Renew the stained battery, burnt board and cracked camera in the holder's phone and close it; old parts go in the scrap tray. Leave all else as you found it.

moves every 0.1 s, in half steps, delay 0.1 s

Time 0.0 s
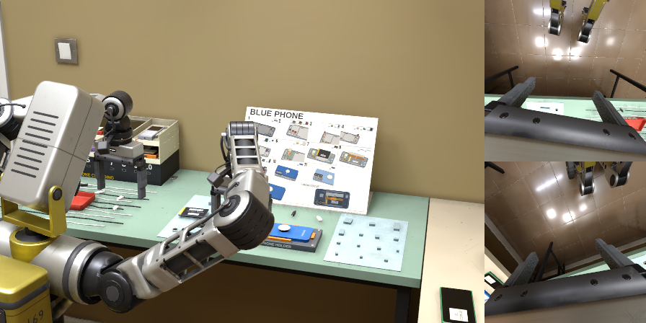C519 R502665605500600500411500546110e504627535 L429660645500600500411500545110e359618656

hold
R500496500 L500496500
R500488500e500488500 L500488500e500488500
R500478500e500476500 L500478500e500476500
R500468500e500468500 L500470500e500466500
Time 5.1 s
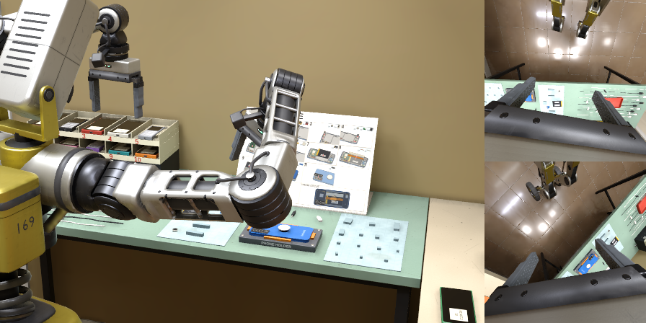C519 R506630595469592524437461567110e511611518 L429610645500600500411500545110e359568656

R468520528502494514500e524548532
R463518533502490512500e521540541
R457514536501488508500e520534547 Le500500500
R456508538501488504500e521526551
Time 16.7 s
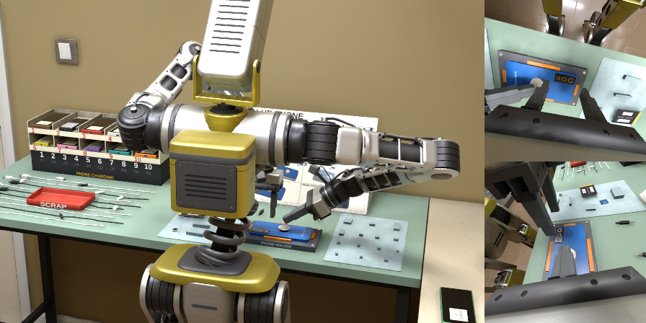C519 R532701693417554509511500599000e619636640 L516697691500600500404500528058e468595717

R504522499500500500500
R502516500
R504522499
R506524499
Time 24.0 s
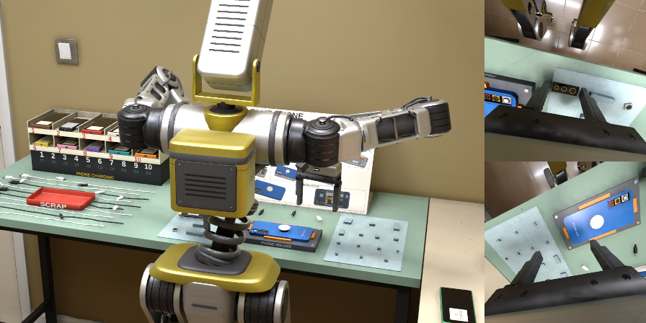C519 R554687688500600500410500544092e616614655 L488713691500600500404500527057e445613728

hold
hold
L500500498
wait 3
L500488500496494501500
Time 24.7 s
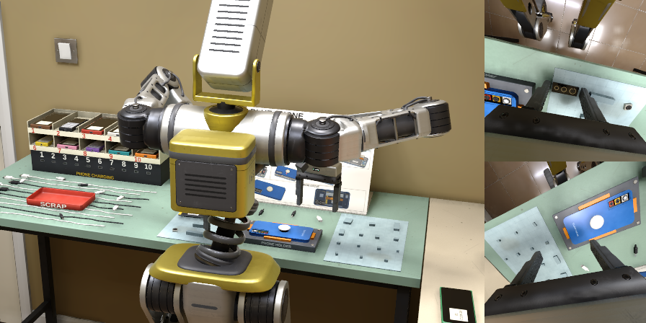C519 R554687688500600500410500544092e616614656 L488713690500600500404500527057e445613728

R498500500500498500500 L500474500492486501500
R490502502500486500500 L500468500482472503500
R483502505500472500500 L502466500474458502479
R471504509500454500500 L508462501467448500500
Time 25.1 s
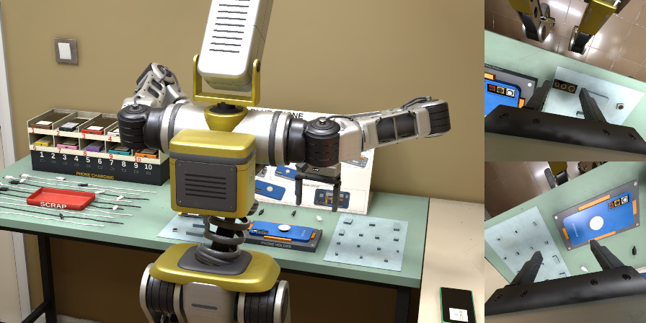C519 R553687688500600500407500537092e615614658 L488707690499599490401500511057e437610727

R463504508500440500500e475492545 L516460497465442498500
R457504509500434500500e466488552 L527470493464440494500
R457506511500432500500 L539482491464440490500
R457506511500432500500 L543490493465440484500
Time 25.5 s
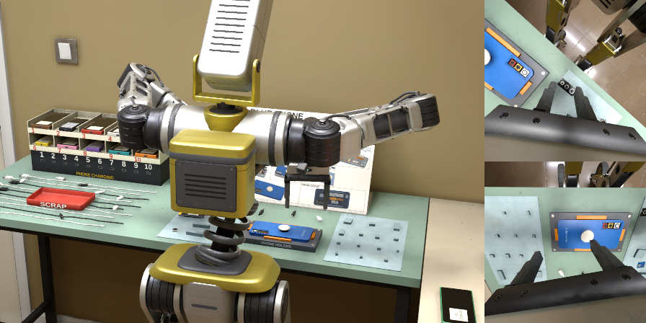C519 R543689691500600500401500485092e608613669 L494699689515592464408500462036e425613726

R455506510500432500500 L545496492468438481500
R455504510500432500500 L545500490472440476500e459536489
R457504509500432500500 L545500490473442474500
R463506508500440500500 L541500493479448475500
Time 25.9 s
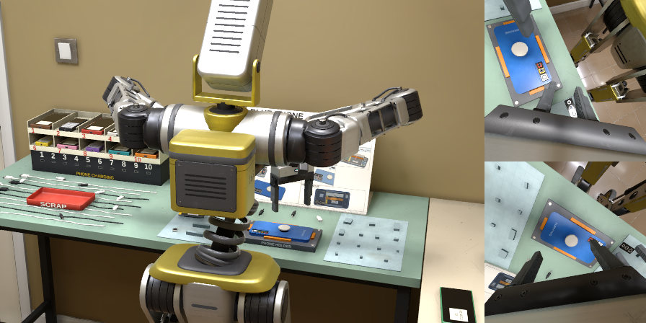C519 R534690693501600500418500442092e600613679 L502699687544579458431500428036e415622724

R467506508500448502500 L535502494484454476500e473544486
R469508509500450502500 L531502493486458478500e457578473
R467510508500448500500 L527506491490462477500e445606455
R467510508500450500500 L522514496492466479500e450608444
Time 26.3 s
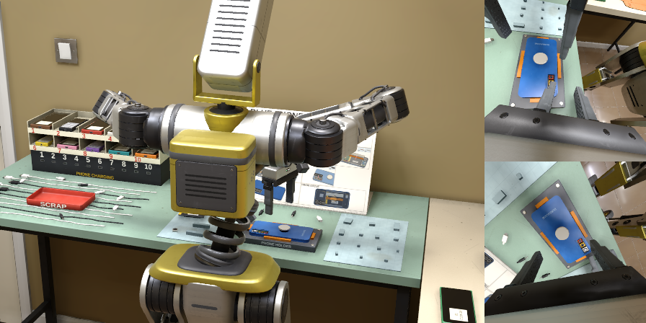C519 R527691695500600500449500414092e593614685 L510699686570564469459500409036e407638718

R471514507500462500500 L514524502496476489500e472578456
R475518506500476500500 L507530503499488496500
R477524506500488500500 L502528500
R480526503 L498522500
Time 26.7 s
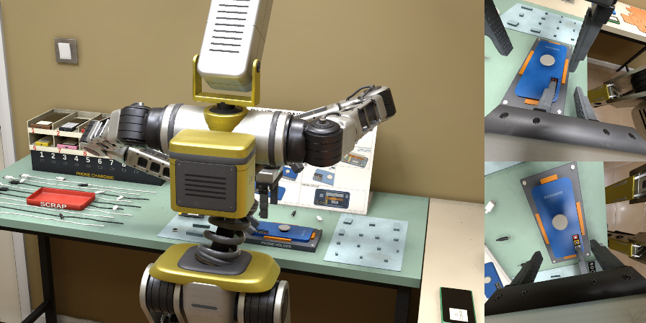C519 R520695696500600500473500404092e587616690 L513704686579558478473500404036e403650712

R488516502 L496518501
L494522501
L492524501499500504500
L492526501
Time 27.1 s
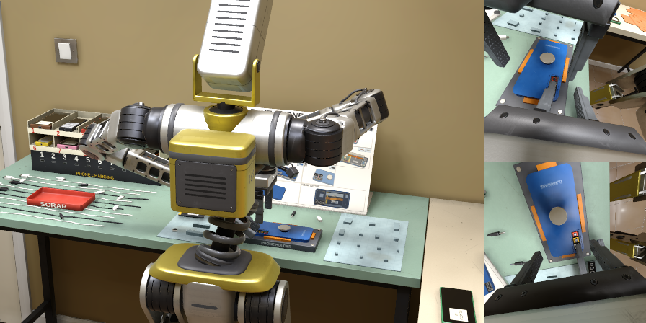C519 R518697697500600500473500404092e585618691 L513705686581555478473502404036e402650711

hold
hold
R502516500
R500532502
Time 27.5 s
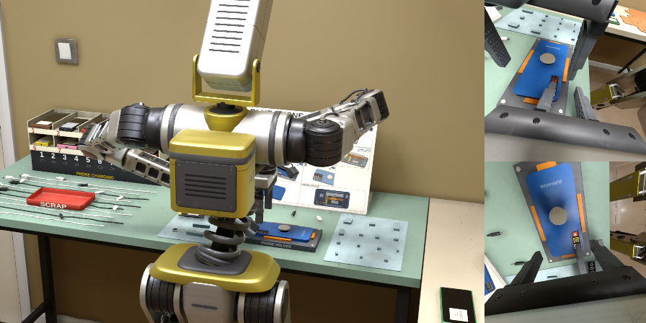C519 R518698697500600500473500404092e585618691 L513705686581554478473502404036e402650711

R500540502 L494526501
R500538502
R500526500
R502516500
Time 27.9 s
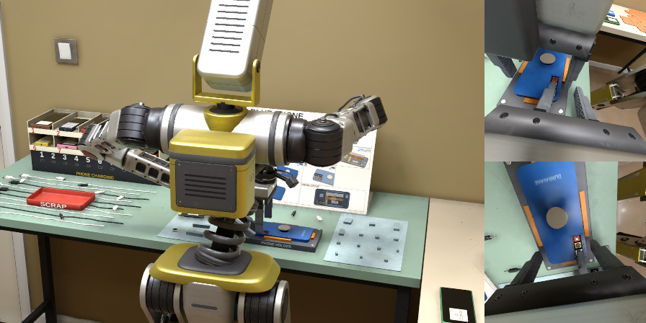C519 R518706697500600500473500404092e584623692 L513705686581554478473503404036e402650711

R500508502
R500504502
R500502502
hold
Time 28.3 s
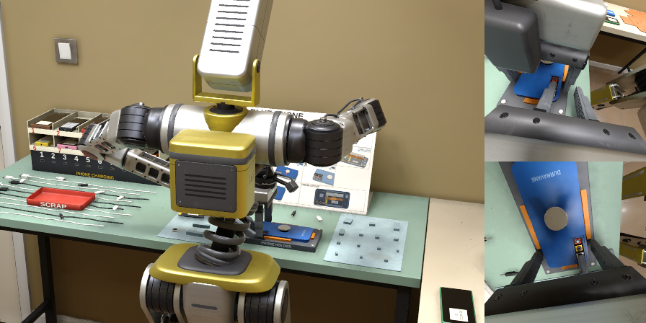C519 R518708697500600500473500404092e584624692 L513705686581554478473503404036e402650711

R500500500500500502478
R500500500
hold
hold
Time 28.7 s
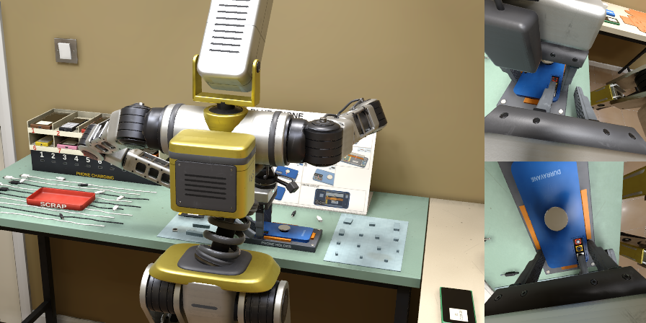C519 R518708697500600500473500404080e584624692 L513705686581554478473503404036e402650711

hold
R500498502
R500496502
R500492502
R500490502
R500488502
R500486502
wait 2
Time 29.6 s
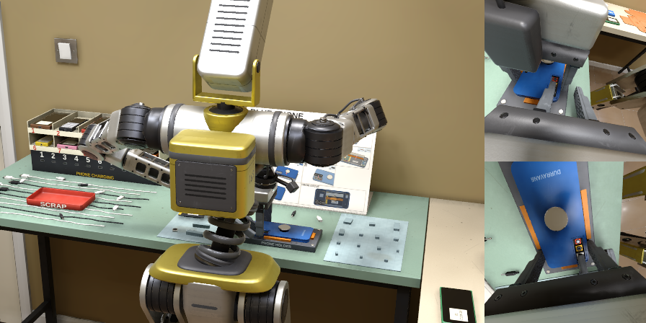C519 R518706697499600501473500404080e585623691 L513705686581554478473502404036e402650711

hold
L494504499
L490484500
R502498500500500498500 L482470503
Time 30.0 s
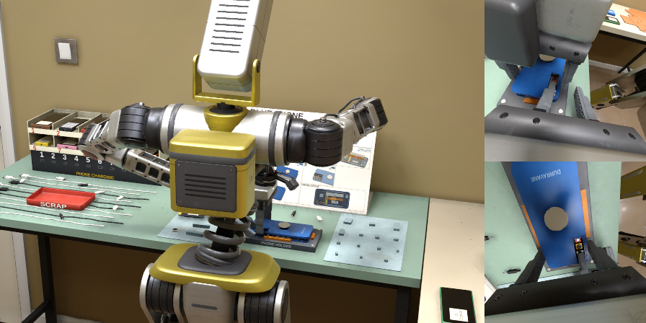C519 R518706697499600500473500404080e585623691 L512705686580557478473501404036e401649711

R502494498 L475468506
R506480499e506480499 L471474507
R514466500500502500500 L473476507
R528470497500510500500 L481484505
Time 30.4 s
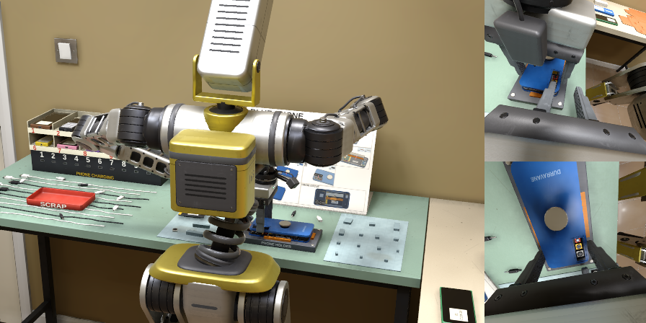C519 R520702697500600500472500404080e586619690 L506698688579557478473500404036e396640711

R546482498500520500500 L489490504
R564492497500536500500
R578498495500548500500
R591502497500556500500 L500500498
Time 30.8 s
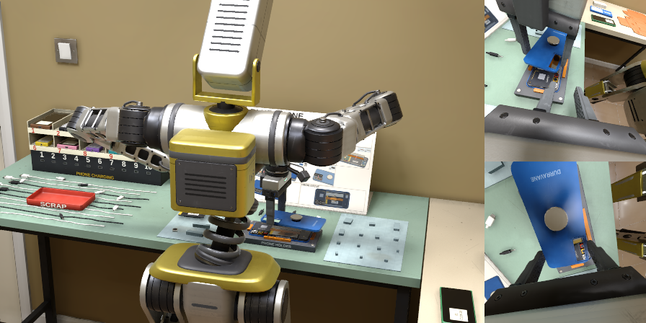C519 R531699696500600500453500412080e599617681 L504696688579557478473500404036e395637711

R595504496500560500500 L502500500500500500464
R597504495498560498500 L519504505500502498500
R597504495498560498500 L538506510499504496500e544502531
R597504495500560500500e546500413 L558508516499506494500
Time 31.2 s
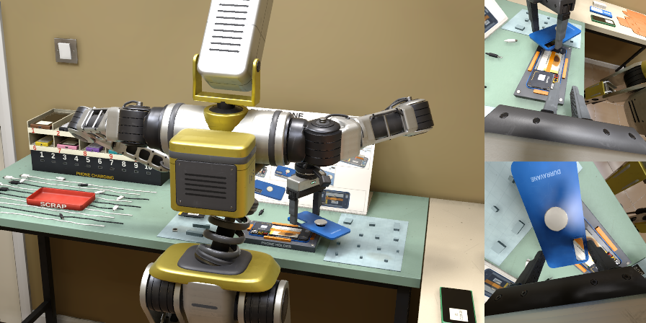C519 R552699695500600500419500442080e613618662 L507697689579556477472500404000e400638715

R597504495500560500500e538500414 L570510518497508492500
R597504495500560498500e530504418 L572508516497508492500
R597506495500560498500e523506423 L566508517499508494500
R595506496500558498500e518506428 L547506516499506496500
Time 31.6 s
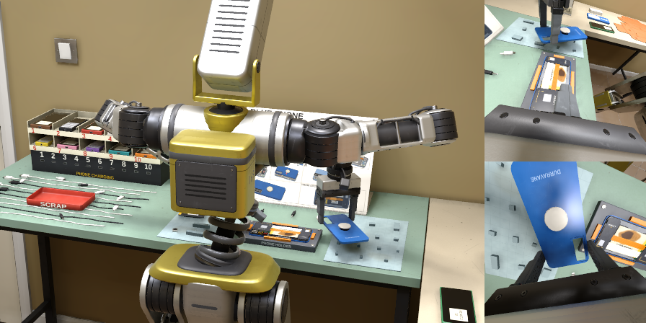C519 R574701694500600500401500485080e620619643 L522698692581552471466500406000e422631726

R588512495500554500500e512506439 L531504513500502498500
R566518497500544500500 L513504506
R546524498500532498500 L502502502500500498500
R526536500500518498500
